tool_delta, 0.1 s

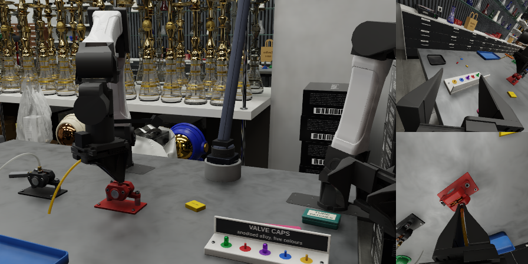R -169 289 794, -1 100 0, 70 1 -71, 7. L 254 236 604, -84 13 -53, -54 -15 82, 75. Camera 363, 0 23 97, 100 0 0

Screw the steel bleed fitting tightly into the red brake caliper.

R500500500500500546497 L500500500500500500500
